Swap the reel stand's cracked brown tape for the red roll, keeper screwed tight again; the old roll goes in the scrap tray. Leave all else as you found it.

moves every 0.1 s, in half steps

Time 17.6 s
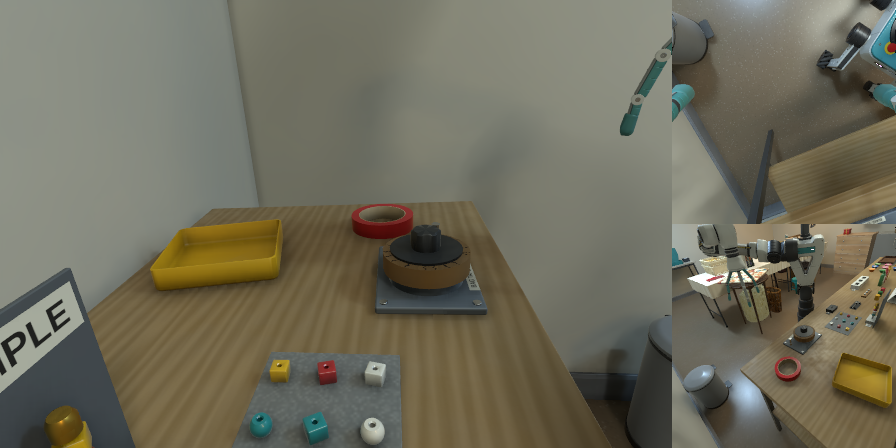C522 R610524365500600500412500453175t500404700i583548700m417548700e693467336

R499498497
B504499506
B512496520
B524492538
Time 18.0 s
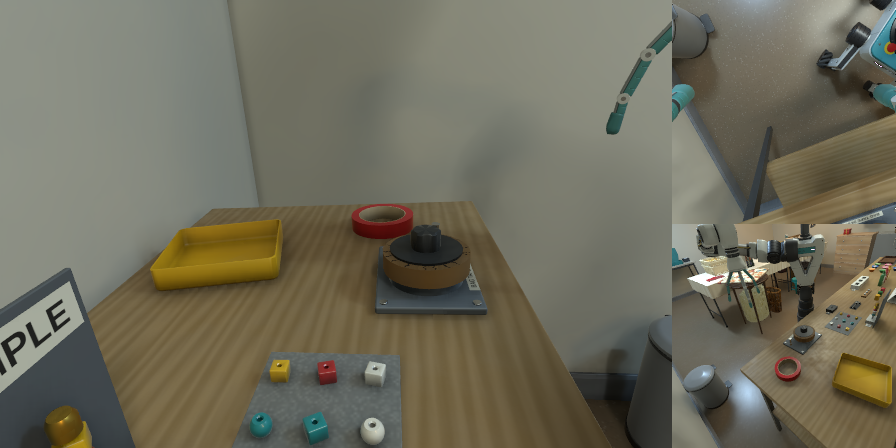C522 R605524369500600500414500450175t500404700i583548700m417548700e690467340

B534489553
B540488561
B539489561
B534490554
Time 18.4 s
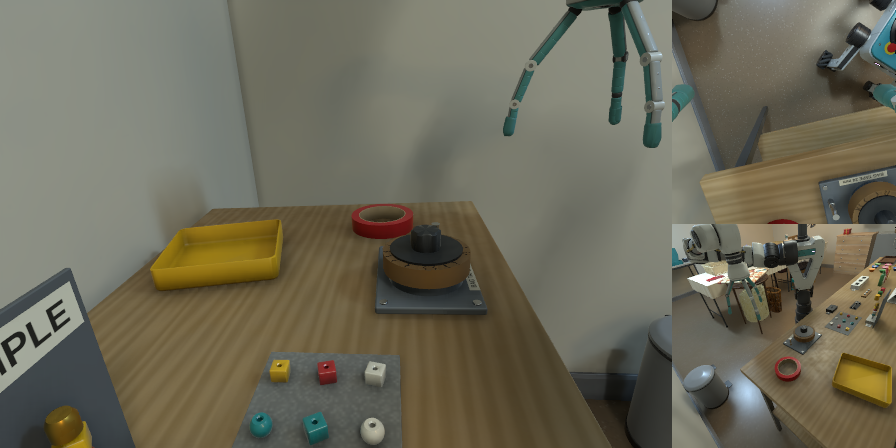C522 R579525388500600499423500436175t500404700i583548700m417548700e668467372

B525493539
B513497520
hold
hold
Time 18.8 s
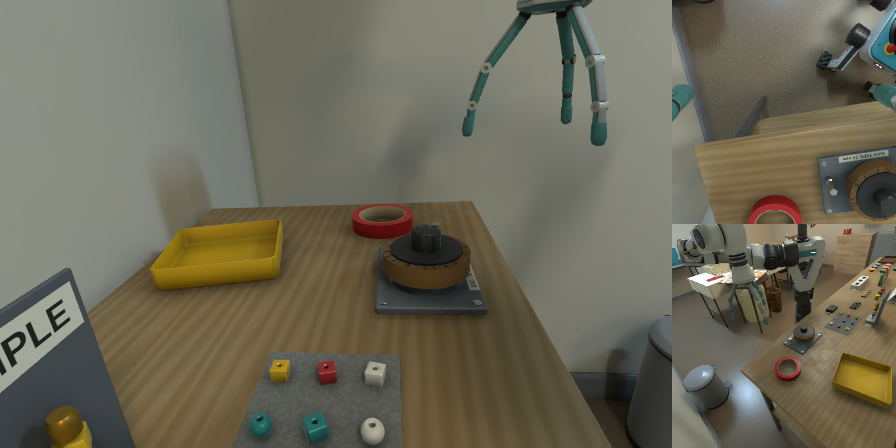C522 R569524391500600500427500432175t500404700i583548700m417548700e656467384

hold
hold
hold
hold
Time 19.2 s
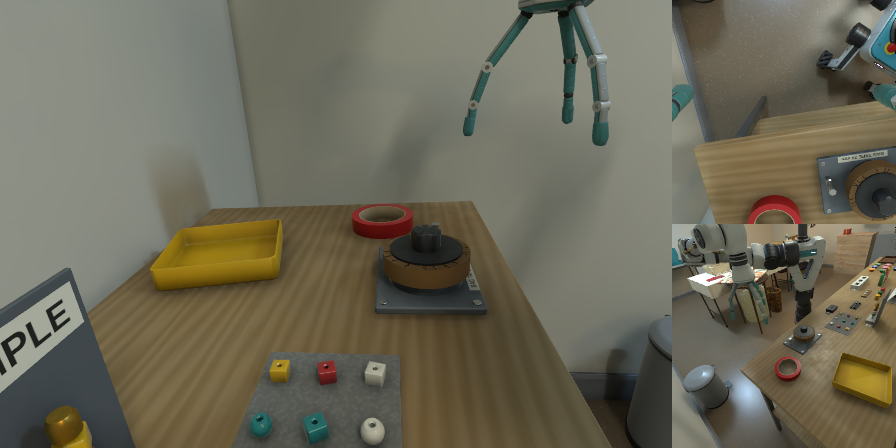C522 R569524391500600500427500432175t500404700i583548700m417548700e656467384

hold
hold
hold
R490498490t500501500i499499500m501499500
R478500482500502500500t500507500i494497500m506497500e484502510
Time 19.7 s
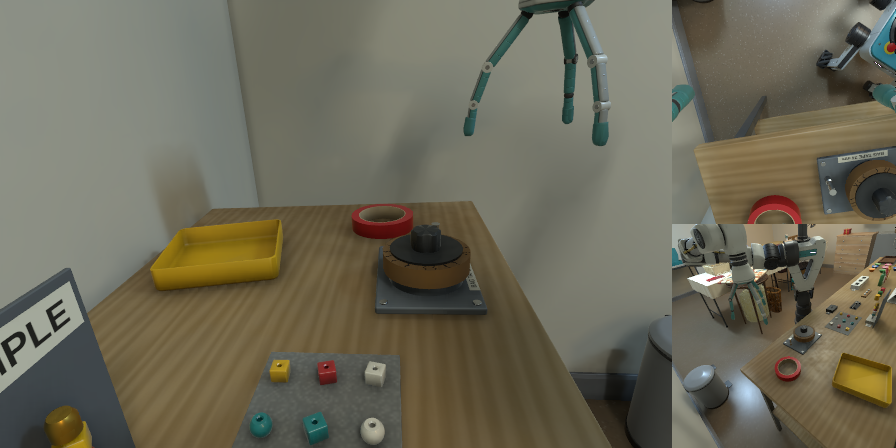C522 R569524391500600500427500432175t500405700i582547700m418547700e656467384

R463504473t500512500i490494500m510494500
R449506464500502500500t500511500i490495500m510495500
R437508457500504500500t500511500i491495500m509495500
R428508450t500511500i491495500m509495500
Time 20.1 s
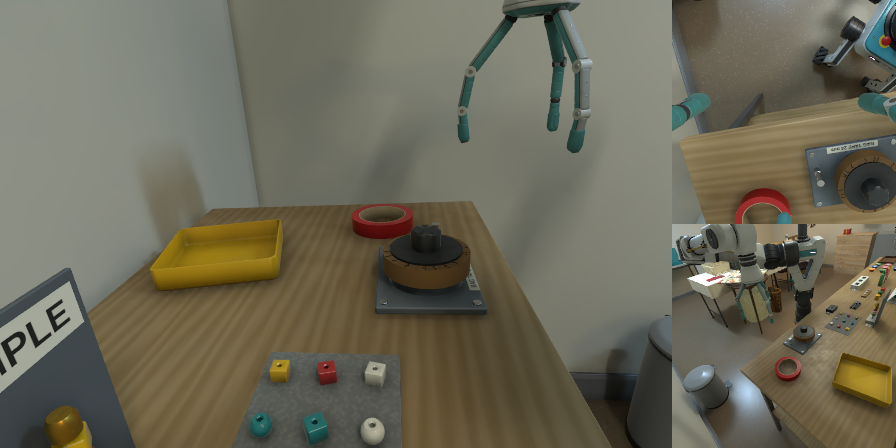C522 R562526386500600500426500433146t500421700i569540700m431540700e650464387

R420510446500504500500t500511500i491494500m509494500
R417510444t500511500i491494500m509494500e423454520
R415512442500504500500t500511500i491494500m509494500e419452517
R415510442t500511500i490495500m510495500
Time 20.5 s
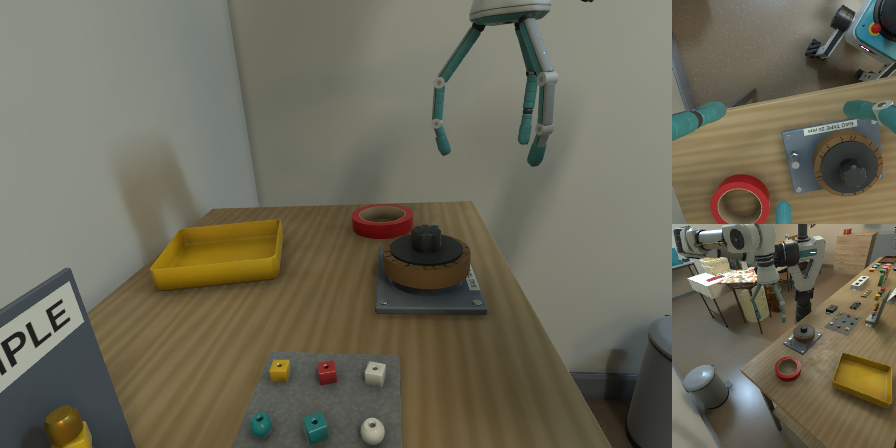C522 R549528378501600500425501434117t500436700i557532700m443532700e638456390

R415512442500504503500t500511500i490495500m510495500
R415512442500504503500t500511500i490495500m510495500
R417516444500504503500t500511500i490494500m510494500
R421516445499504502500t500512500i490494500m510494500
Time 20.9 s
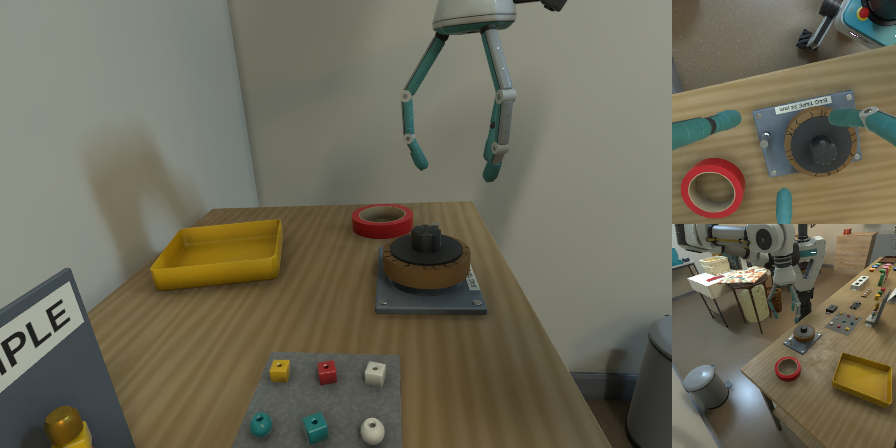C522 R538530371500600500423500436091t500449700i545526700m455526700e623450392

R426520448500504500500t500512500i490494500m510494500
R434520455t500512500i490494500m510494500e425482501
R444520461500504500500t500505500i490494500m510494500
R457518468t500505500i495497500m505497500
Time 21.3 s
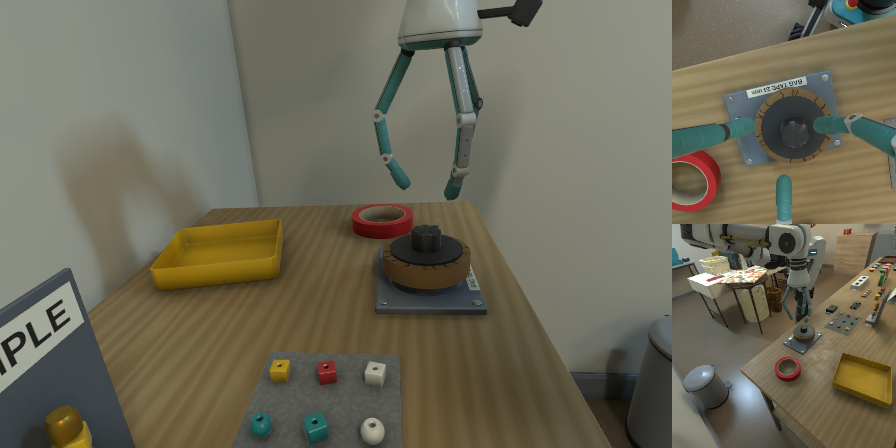C522 R527533364501600500422501437062t500463700i533519700m467519700e609446393

R472514477t500502500
R484508487t500508498i493496498m507496498
Rt500501500i498499500m502499500
hold
hold
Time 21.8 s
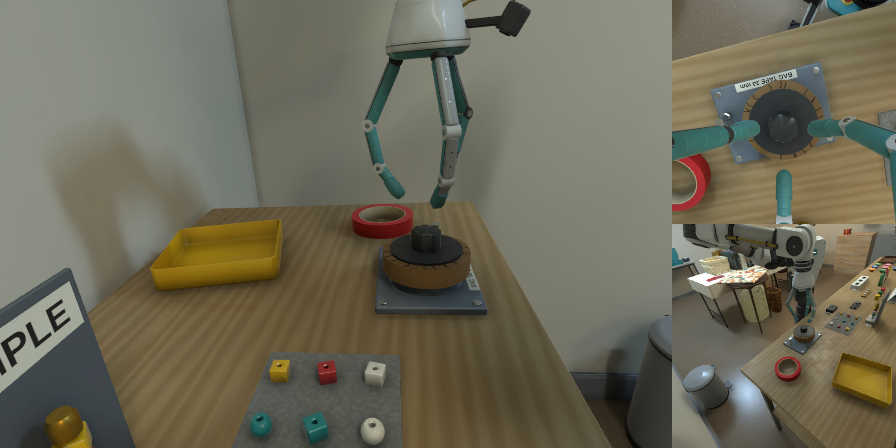C522 R523535362501600500422500438053t500467700i528516700m472516700e604446393

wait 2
R501496496
R499496494
hold
R499496494
hold
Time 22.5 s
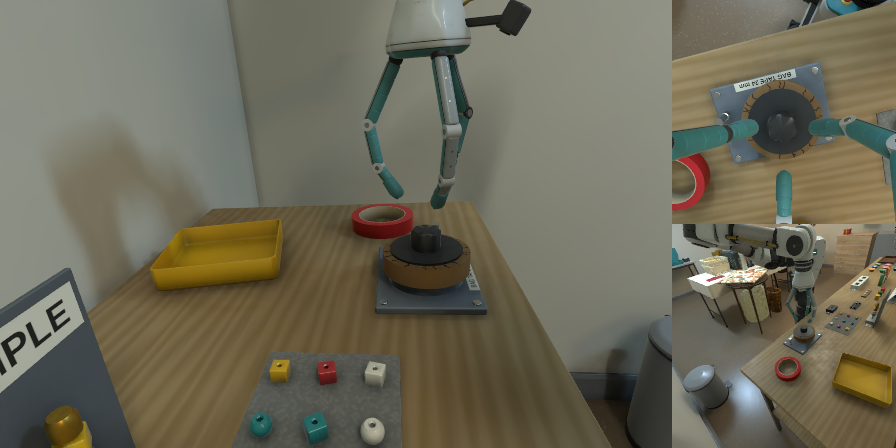C522 R523535362500600500422500438053t500467700i528516700m472516700e604446393

hold
R501514498t500503499i497498499m503498499
R501534498t500508498i490494497m510494497
R503556500t500503499i497498499m503498499
R501568498t500499501i502501501m498501501
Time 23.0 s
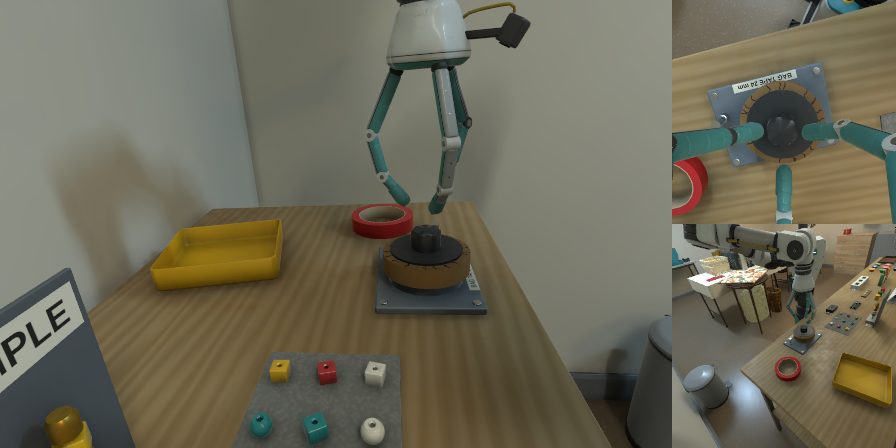C522 R523539362500600500422500438039t500472698i522512698m478512698e604447393

R501568498502500501500
R500558497
R500540497
hold
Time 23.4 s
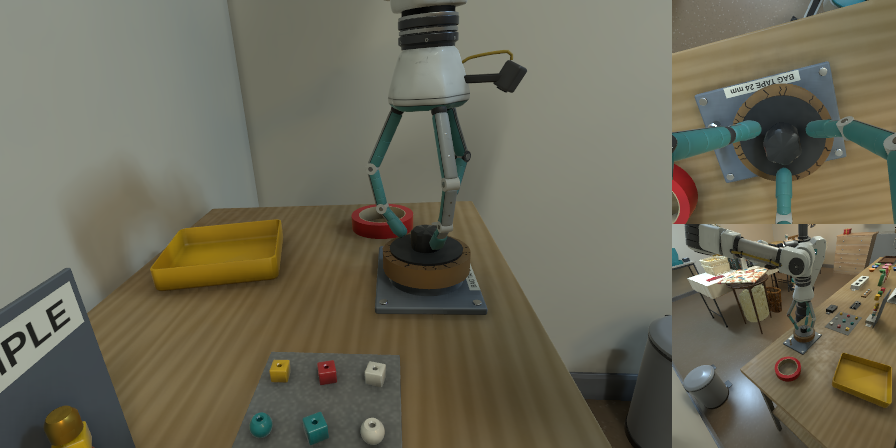C522 R523548362500600500422500438048t500469700i526515699m474515699e602451395

hold
hold
hold
hold
Rt500506500i496498500m504498500
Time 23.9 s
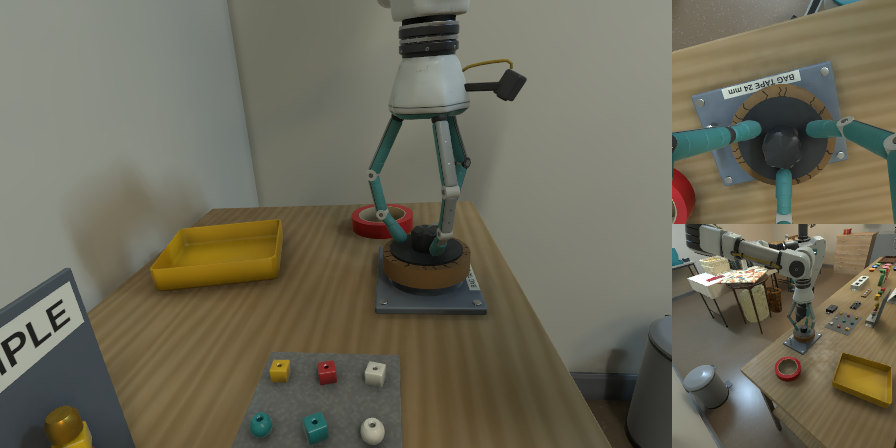C522 R523549362500600501422500438047t500470700i526515699m474515699e602452395

hold
R500498497500498500500t500506500i496498500m504498500
Rt500506500i496498500m504498500
Rt500506500i496498500m504498500
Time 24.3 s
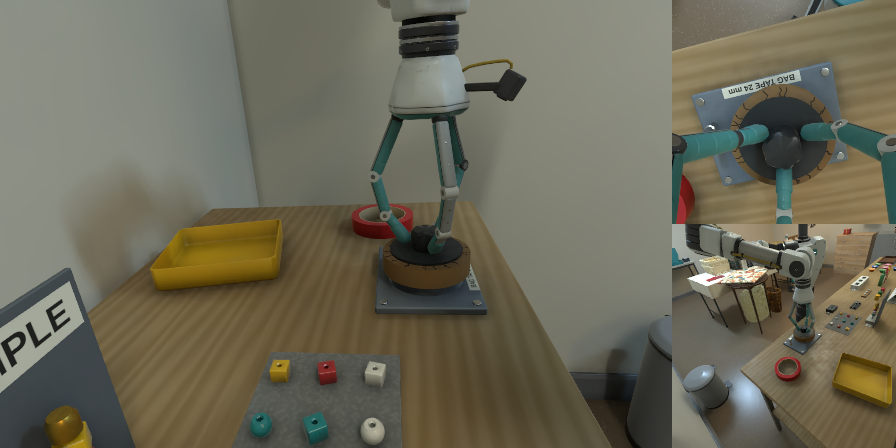C522 R523550362500600500422500437034t500477700i520512699m480512699e602452395

R500496497500498500500t500501500i496497500m504497500
Ri496497500m500499500
R500498497500498500500i496497500
R500498497500498500500t500508498i495497498m507496498
R501498498500496500500t500515495i486492494m517491494
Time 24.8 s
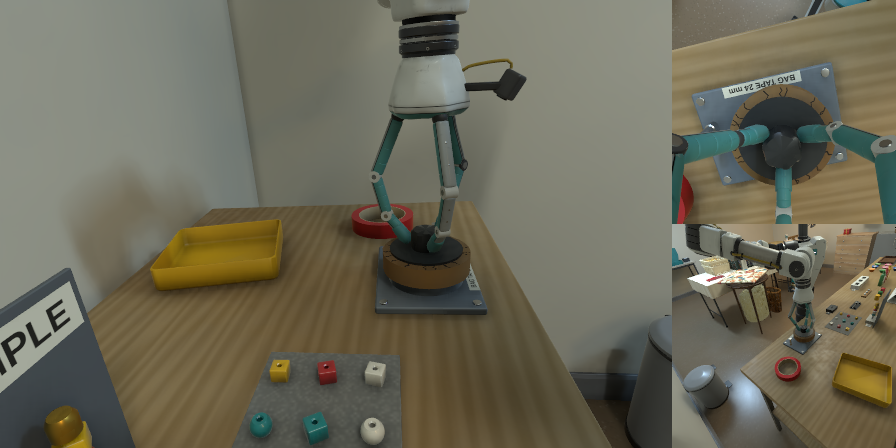C522 R523549362500600500423500436030t500478700i517510700m480511700e602452395

R500498497500490500500t500518495i482490493m521489493
R500498497500484500500t500516495
R500496497500474500500m519489493e504504501
R500496497500468500500t500517494i481487492m522488491
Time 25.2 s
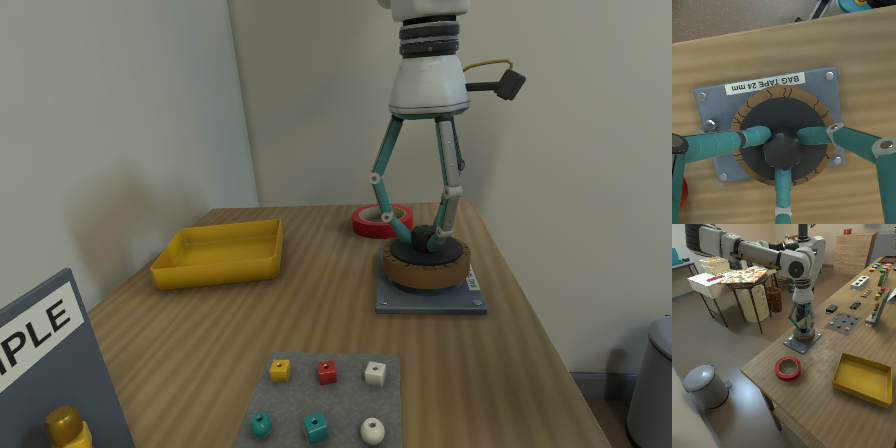C522 R524550362500600500429500430028t500480699i516511699m480510699e602453395

R500496497500460500500t500519494i479485491m526487490
R500496497500458500500t500521493i478482490m529487489
R497496497502454501500m530489489
R497498497502452501500i481480490m531491489
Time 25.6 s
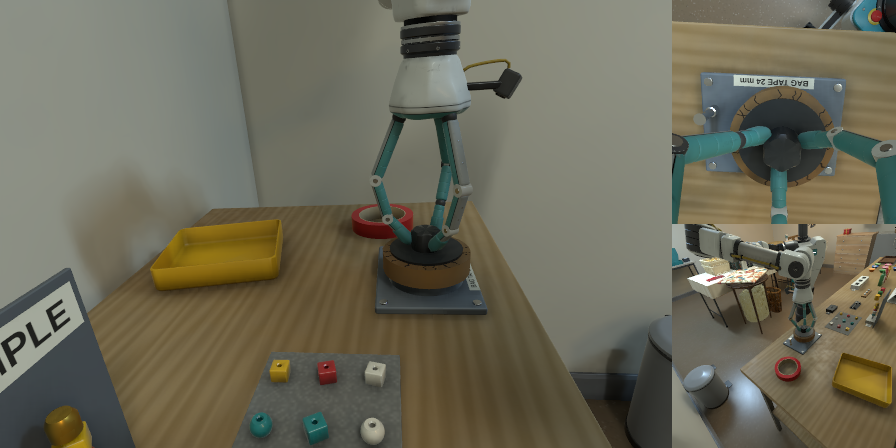C522 R524550362500600500445500416028t500480699i512513699m478507699e602453396

R497498497502450501500i483478490m533493489
R496498499500446500500i484477490m534495489
R496498499500442500500e505510504
R497498497500440500500i484476490m534496488
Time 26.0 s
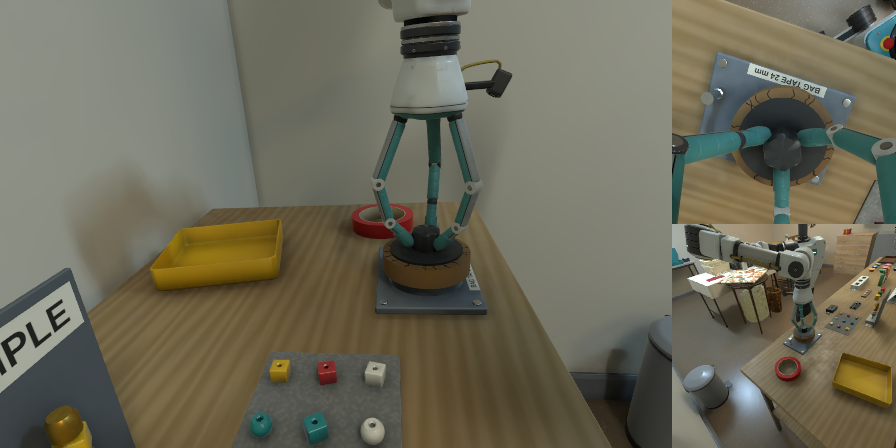C522 R524550362500600500470500405028t500480699i517510699m482511699e603455396

R498498496500454500500m532493489
Ri475484489m525486489
R502498494500486500500i472487489m521484491
Ri471488489m520484491
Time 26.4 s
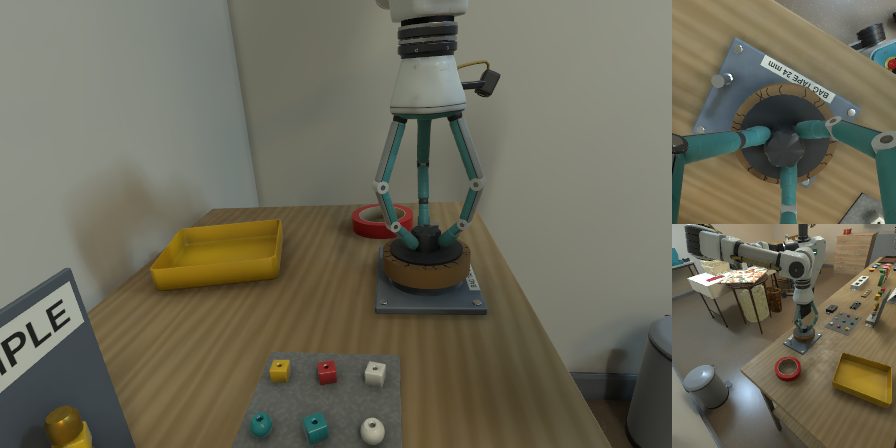C522 R523550362499600500485500401028t500480699i520507699m486513699e602455396

hold
Ri472488489m521483491
R502498494500494500500t500520493i473489490m520484491
R502498494500456500500t500518494i474491491m517484492
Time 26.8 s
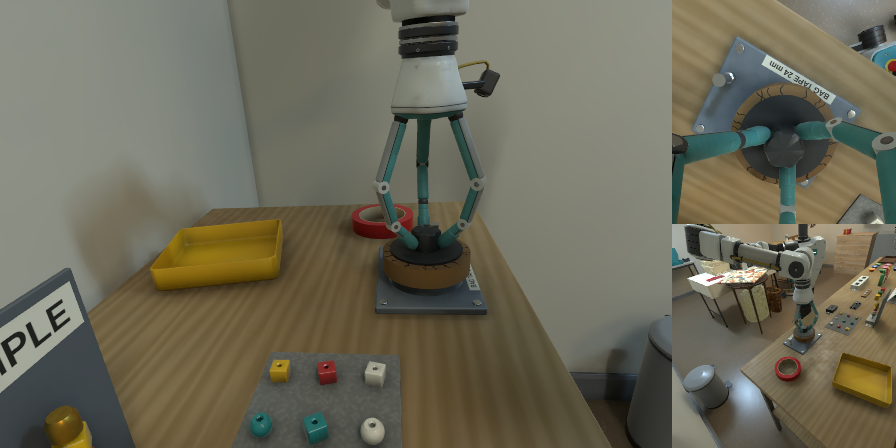C522 R523550362499600500487500401028t500480699i520507699m485513699e602456396

R502498494500410500500t500517495i476492492m516485493e506516505
R501496496500372500500t500516495i477492492m516486493
R501496496500354500500i480489492m518489493
R499498494500346500500t500516496i482489493m520491493e507522508
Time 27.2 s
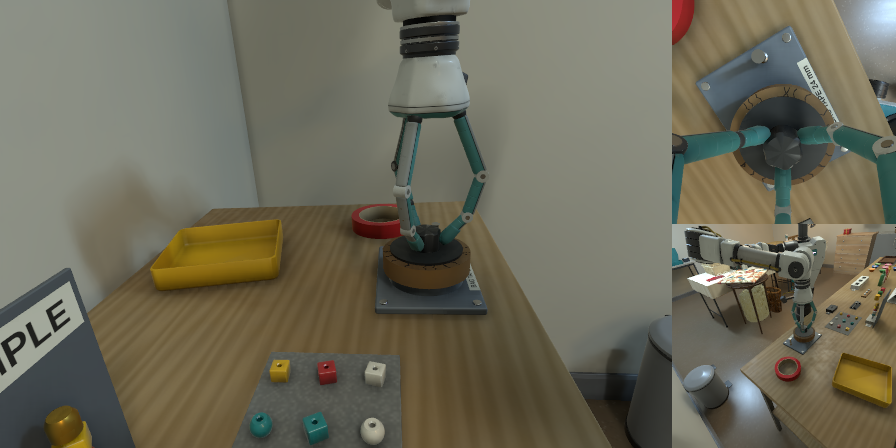C522 R524550362500600499548500412028t500479699i517510699m481510699e603458397

R499496494502344501500t500515496i483489494
R499498494502342501500m519491494
R499498494500342500500e505522507
R499498494500340500500
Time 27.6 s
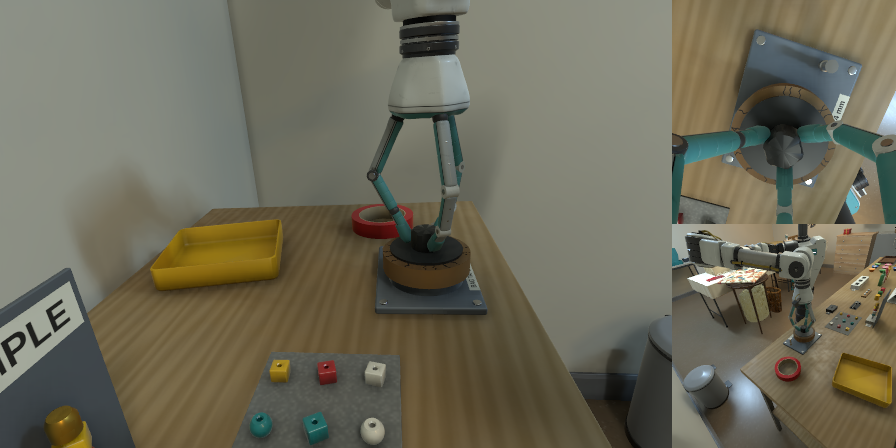C522 R523550362500600500597500475028t500479699i518510699m482511699e603461398

R499498494500340500500m517490494
R499498494500340500500e503520505
R502498494500342500500
R502498494500342500500
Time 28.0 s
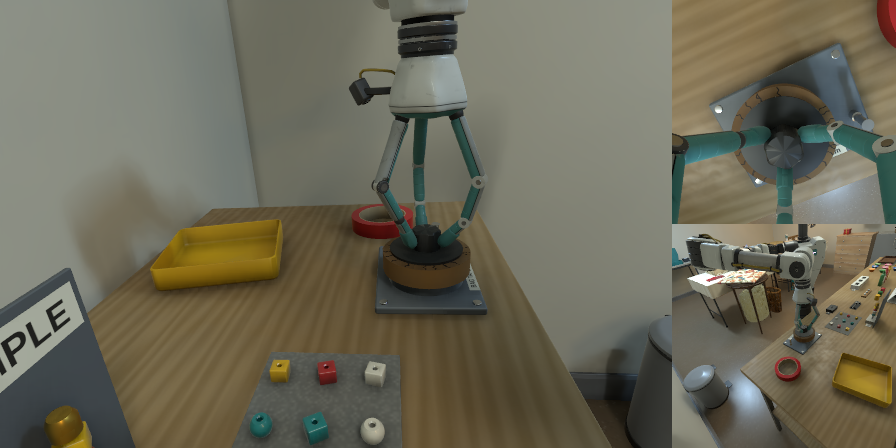C522 R523549362500600499584500555028t500480699i518510699m482511699e603464399

R502498494500342500500e506522505
R502498494500342500500t500514496
R502498494500340500500m517489494e505518504
R502498494500340500500t500513496
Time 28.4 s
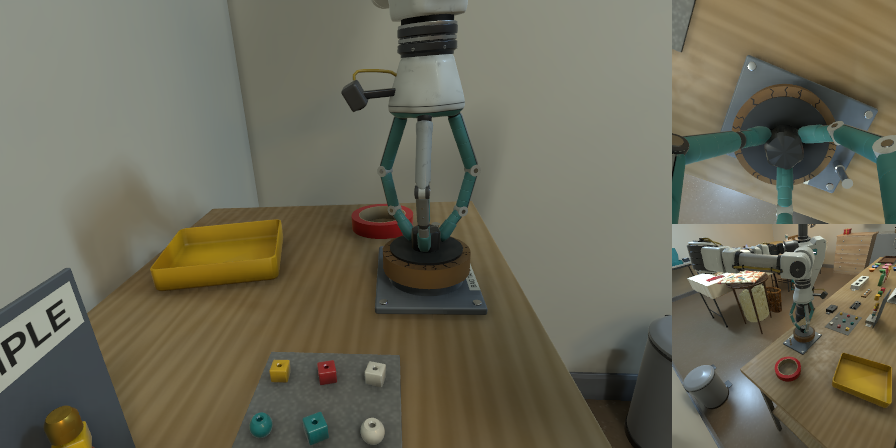C522 R523549362500600500516500599028t500480699i518511699m482511699e603466399

R501498496500340500500i482489493e505518504
R501498496500342500500
R501498496500342500500e507512503
R503498497500342500500
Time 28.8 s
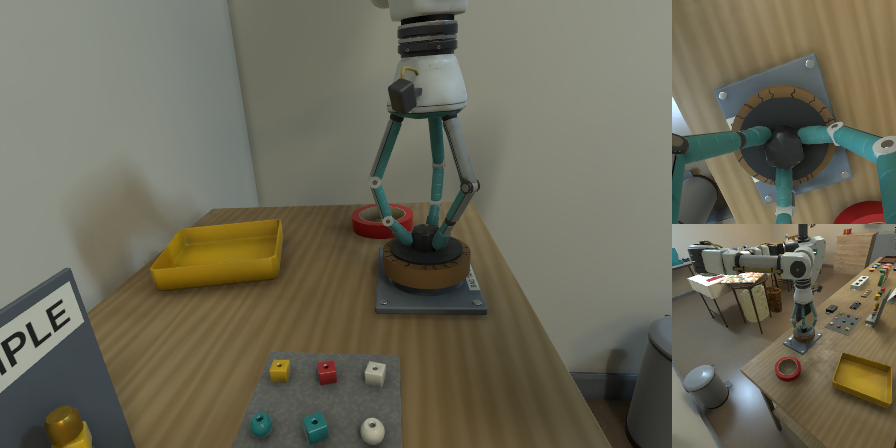C522 R523549362500600500438500578029t500480699i517511699m481511700e603469400

R503498497500342500500t500511497i485490494m516491494
R503498497500342500500e506514502
R501498496500350500500
R500498497502388501500t500508498i488491495m514493495
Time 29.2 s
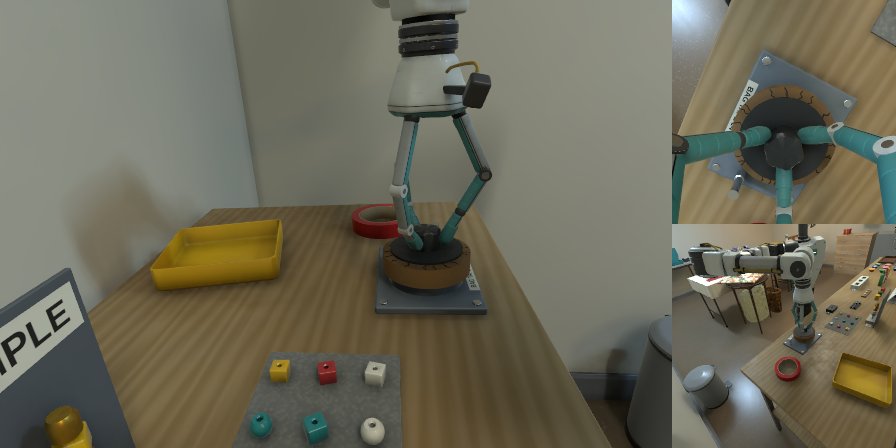C522 R523549362500600500400500509029t500480699i517511699m481511699e603470400

hold
R500498497500470500500i489491496
Rt500509498
hold
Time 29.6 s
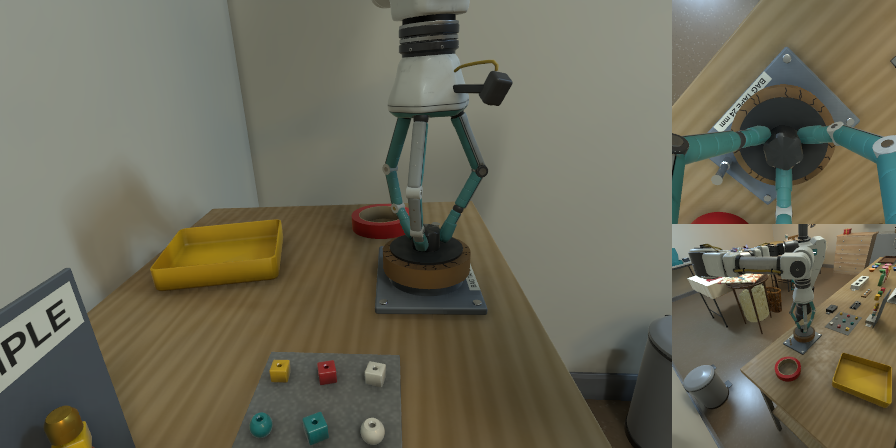C522 R523549362500600500401500489029t500479699i517510699m481511699e603471400

Rt500511497i487490495m516493495
Rt500512496i485490494m518492494
Rt500510498i488492496m514493496
Rt500503500i496497499m505497499
R500496497502508501500t500499500i501500500m499500500
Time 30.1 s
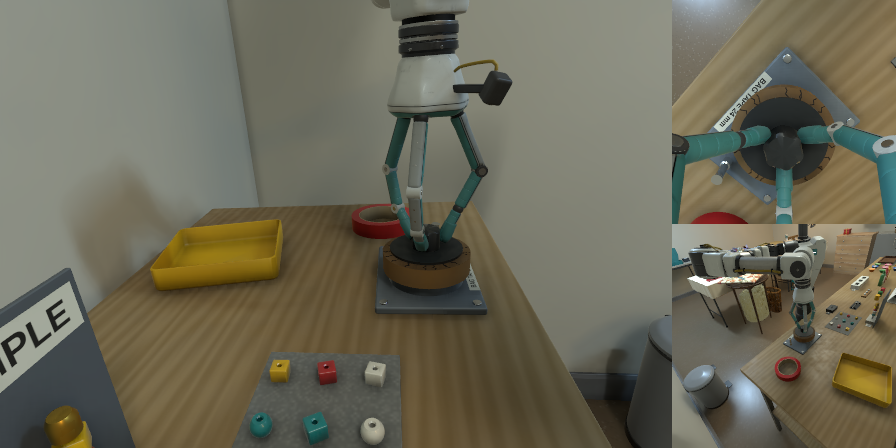C522 R523549362500600500401500489030t500479700i517511699m481511699e603471400

R500498497500548500500t500498500i501501500
R500498497500592500500t500498500i502501500m499501500
R500498497500628500500t500498500i502501500m498501500e504490498
R500498497501646498500t500496500i503502500m496502500
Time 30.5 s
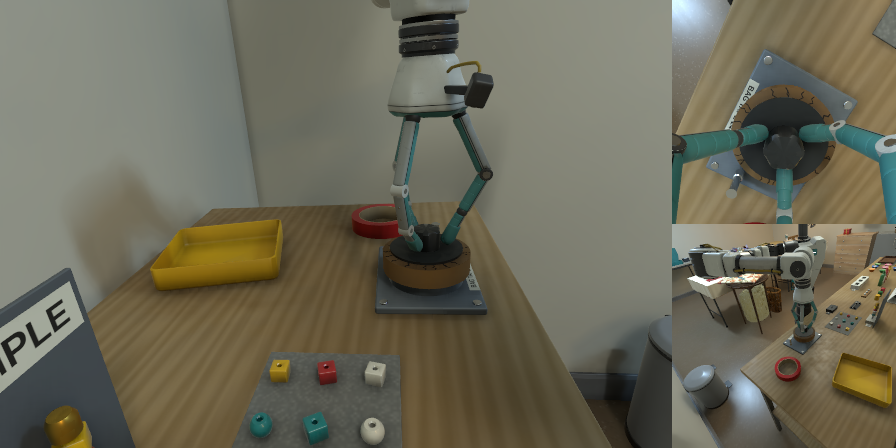C522 R523549362500600500401500516034t500477700i519512699m479513700e603471400

R500496497501654498500
R501498496500656500500i502501500m499500500e507486498
R500498497500658500500
R500498497500658500500i501500500
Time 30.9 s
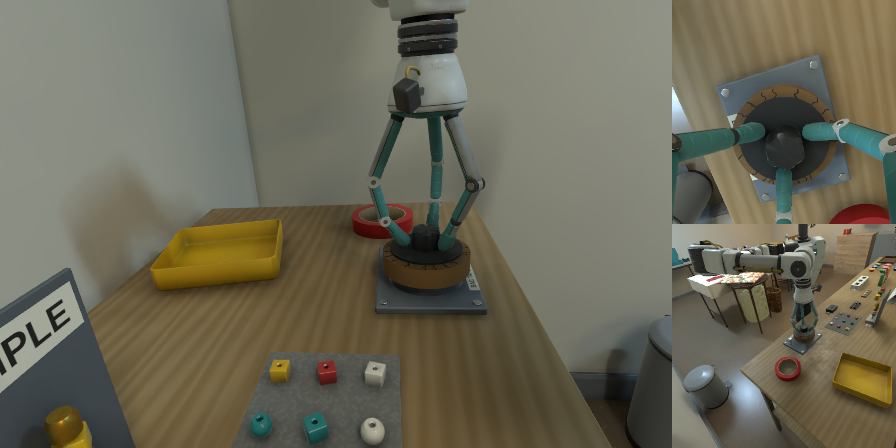C522 R523549362500600500451500587041t500473700i522513699m476514700e603468400

R500498497500658500500i501500500e507488498
R500498497500658500500
R500498497500658500500
R501498496500658500500e505486497
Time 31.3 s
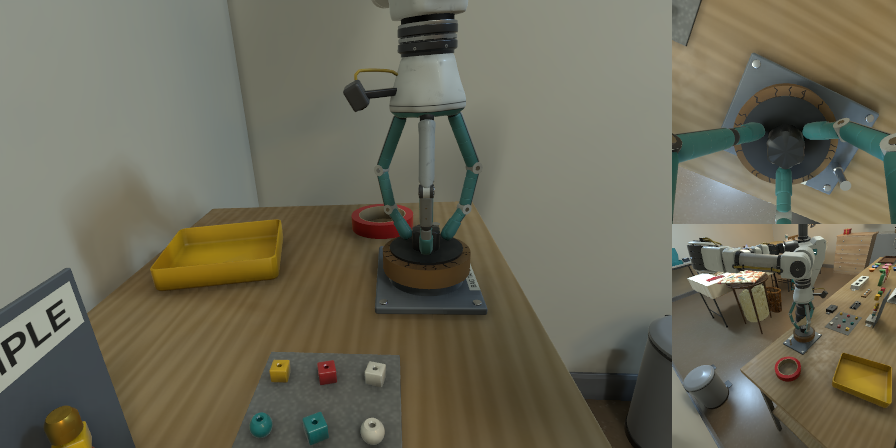C522 R523549362500600500531500595041t500473700i523513699m476513700e603466399

R500498497500658500500
R500496497500658500500
R500498497500658500500e507484498
R500498497500658500500
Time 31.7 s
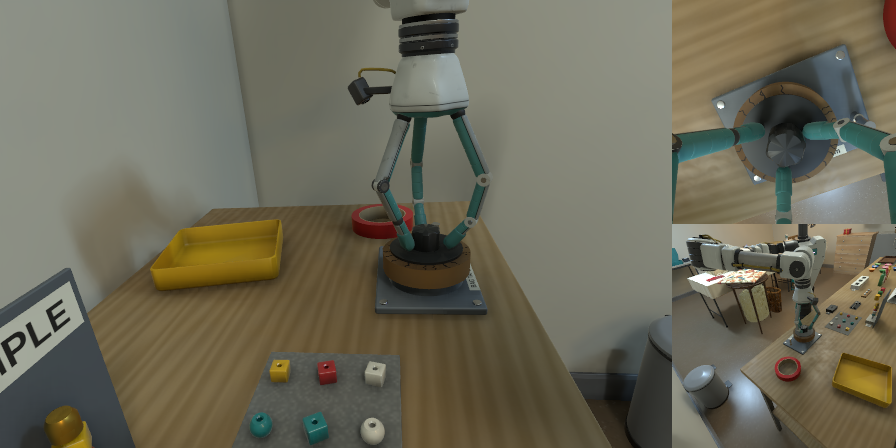C522 R523549362500600499591501541041t500473700i523513699m476513700e603464399

R501498498500658500500
R500496497500658500500e505480494
R501498496500658500500
R500498497500658500500
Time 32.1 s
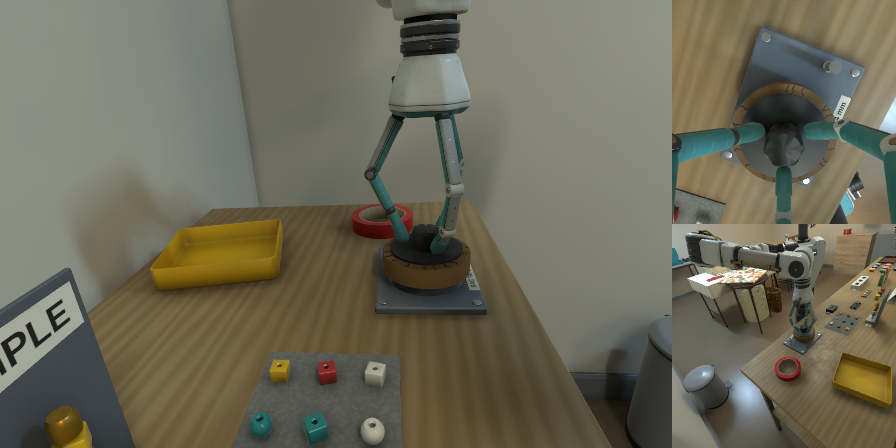C522 R523549362499600499592501460041t500473700i523513699m476513700e603461398

R500498497500658500500
R500496497500658500500e502480494
R500498497498658499500
R500498497498658499500
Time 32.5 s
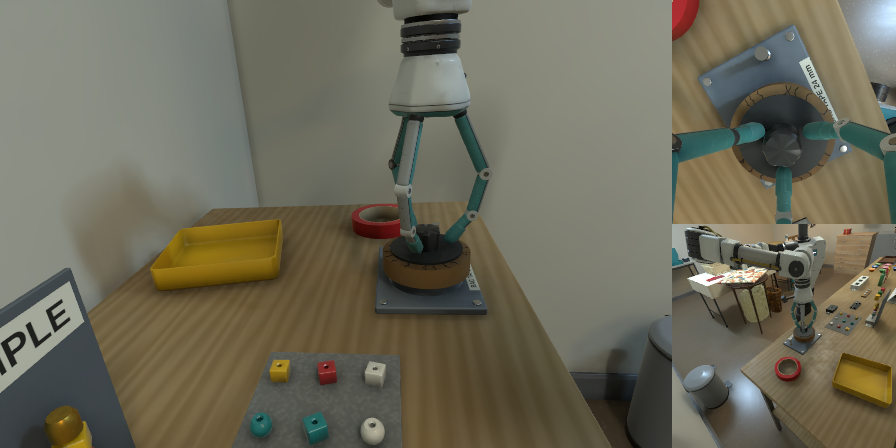C522 R523549362499600500533500406041t500473700i523513699m476513700e603457397

R500498497498658499500e502480494
R501498498500658500500
R500498497500658500500e502474491
R500498497500650500500
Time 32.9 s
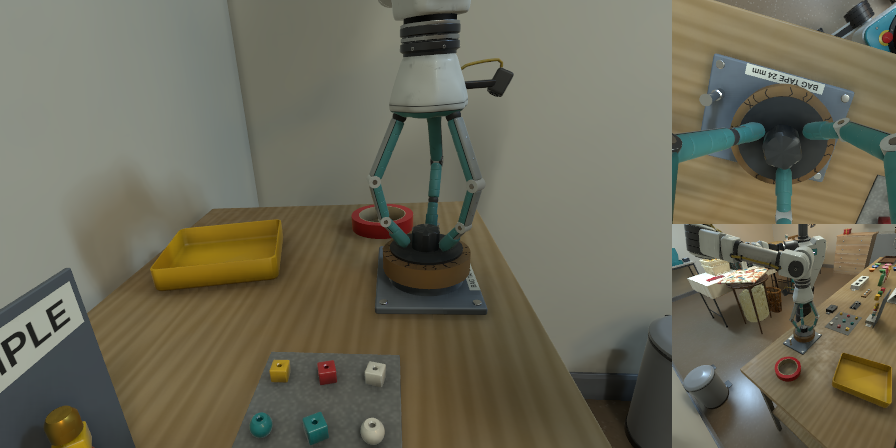C522 R523549362499600500462500408041t500473700i523513699m476513700e603454396

R500498497500612500500
hold
R500498497500530500500
hold
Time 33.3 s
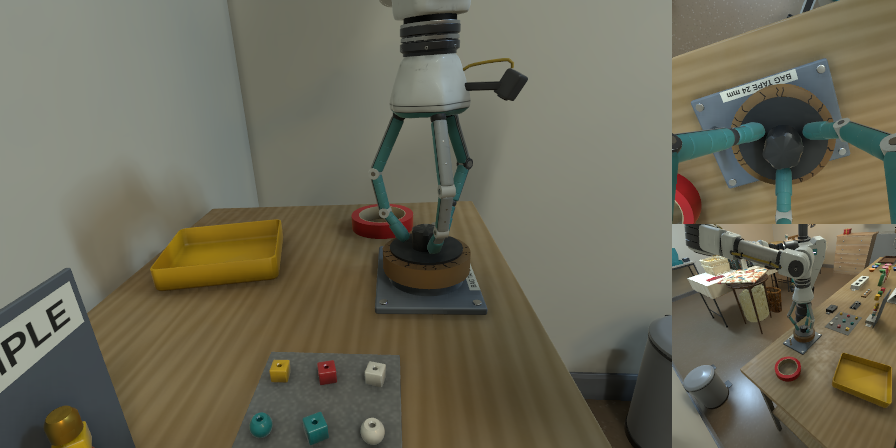C522 R523549362499600500417500444041t500473700i523513699m476513700e602452395

R500498497
hold
hold
Rt500503500i498499500m503499500
R500498497500498500500t500506500i496498500m505498500
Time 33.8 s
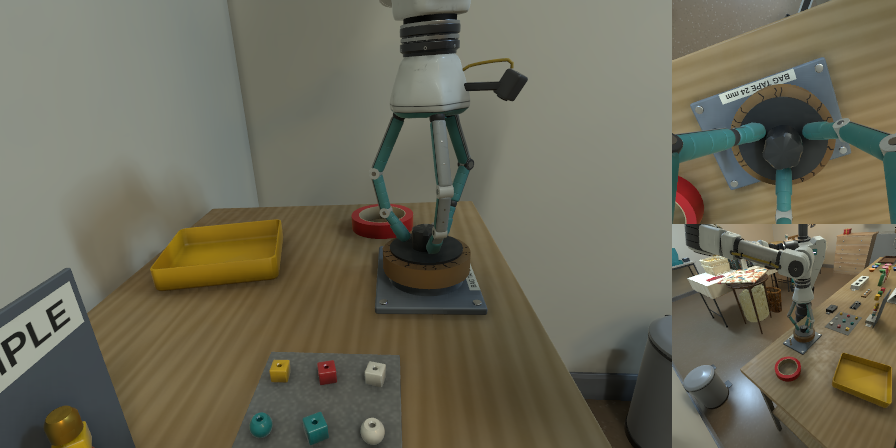C522 R523549362499600500416500445038t500475700i522513699m478513700e602452395

Ri496498500m505498500
R500498497500496500500t500506500i496498500m504497500
Rt500501500i496498500m500499500
R500498497500488500500i496498500
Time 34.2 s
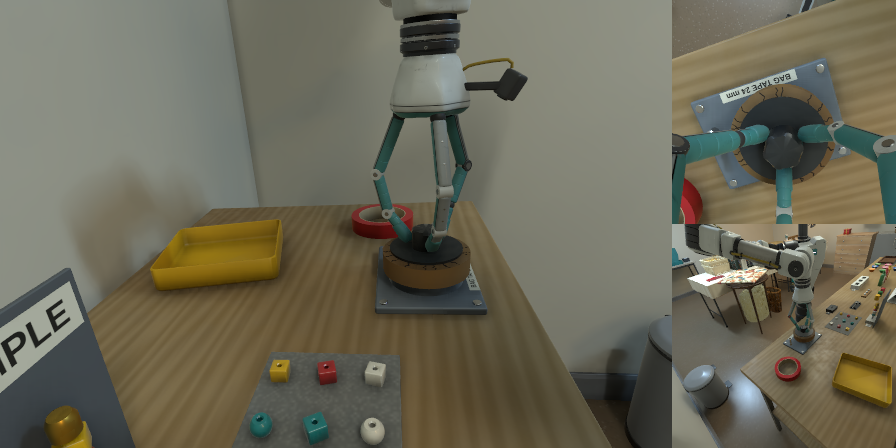C522 R523549362499600500417500444032t500478700i518511700m480512700e602452395

R500498497500452500500t500505498i497498499m505497498
R500498497500408500500t500511497i492495497m512493496e503518505
R500498497500372500500t500513496i489492496m515493495
R500496497500352500500i490492496
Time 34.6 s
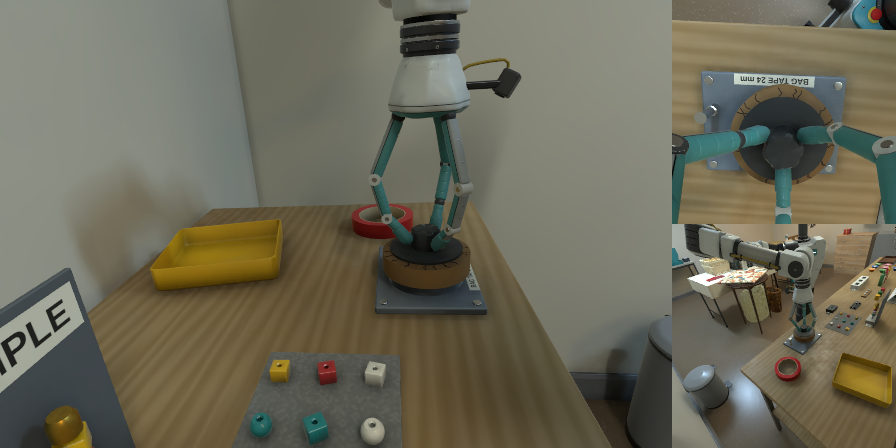C522 R524549362500600500450499413029t500479700i517511699m481511699e603454396

R500496497500344500500i489491496m515493496e504526508
R498496496500342500500t500514496i487491495m517492495
R498496496502342501500t500515495i485490494m518491494
R498496496502342501500t500516496i484489494m519490494e507524508
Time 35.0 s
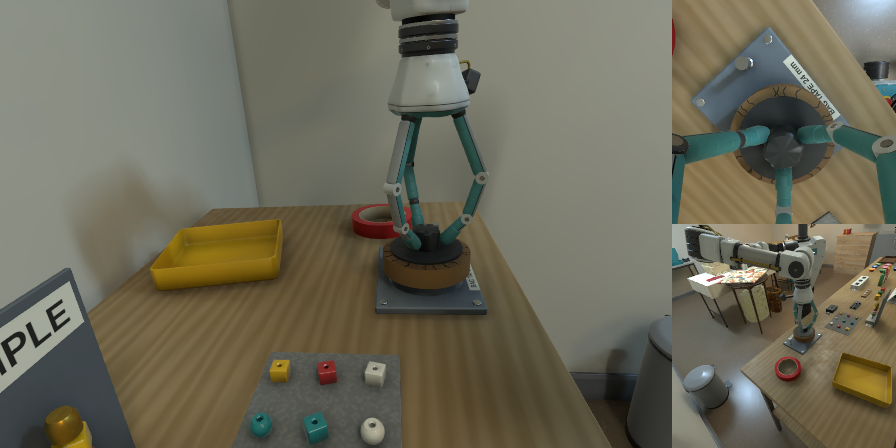C522 R523549362500600499530499405029t500479699i517510699m482511699e603457397

R499496494500340500500
R499496494500340500500m518490494
R499496494500340500500t500516495e505522507
R499496494500340500500
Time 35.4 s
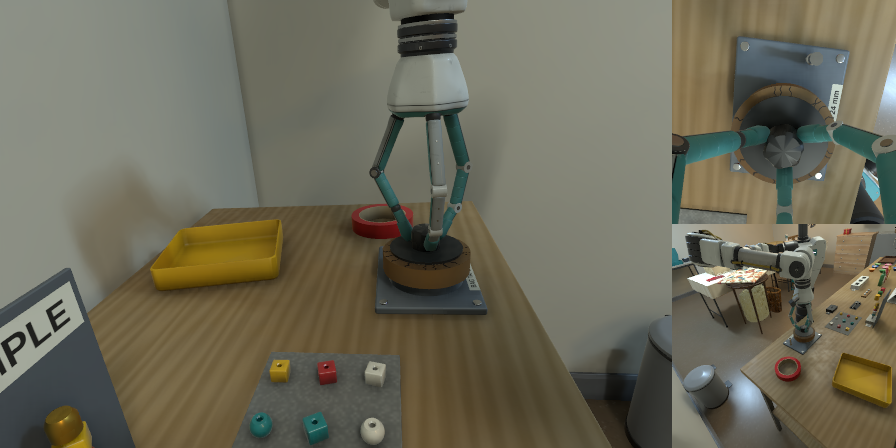C522 R523549362500600499591500458029t500479700i518510699m482511699e603461398

R499498494500340500500
R499498494500340500500e503520505
R501496496500342500500
R501496496500342500500
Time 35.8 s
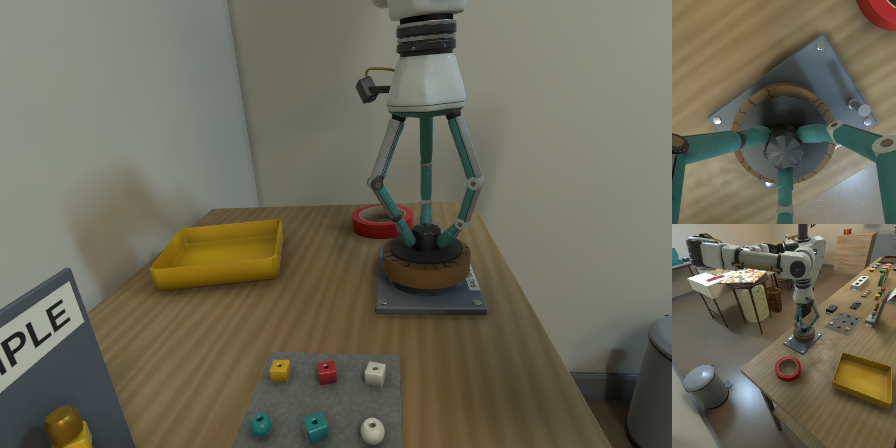C522 R523549362500600500596500530028t500480699i518510699m482511699e602463399

R501496496500342500500e506520505
R501496496500340500500
R501496496500340500500e507514503
R501496496500340500500t500511497i488492495m511492496
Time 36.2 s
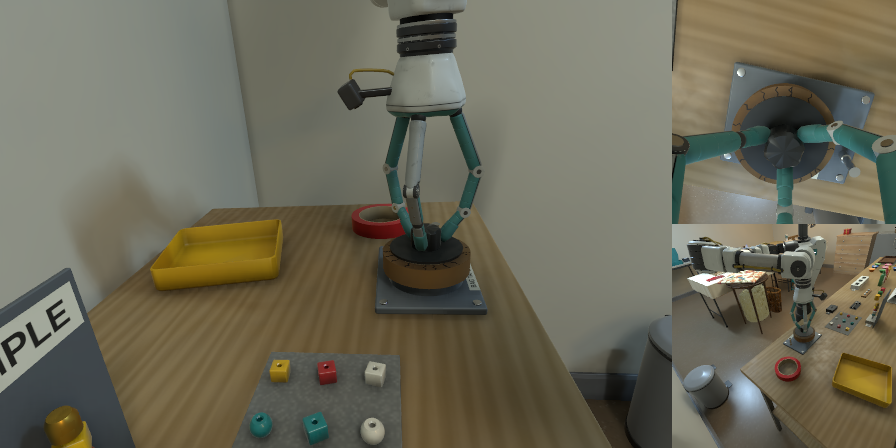C522 R523549362500600500533500594029t500480699i518510699m482511700e602466399

R501496496498340499500t500512497i486491495m513490496
R501498496498340499500t500514496i484490494m515489494e506520505
R501498496500342500500t500515496i482488493m517488494
R503496497500342500500m518488493e506514502
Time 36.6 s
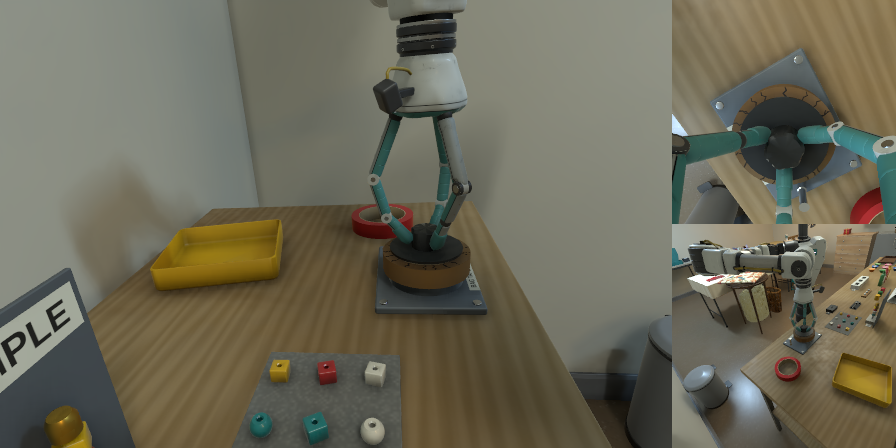C522 R523549362500600500452500588029t500480699i517511699m481511700e602468400

R503496497500342500500t500510497i489491495m513492495
R503496497500340500500
R500496497500340500500t500511497i486490495m514491495e507516503
R500496497500348500500t500510498i488491496m513492496
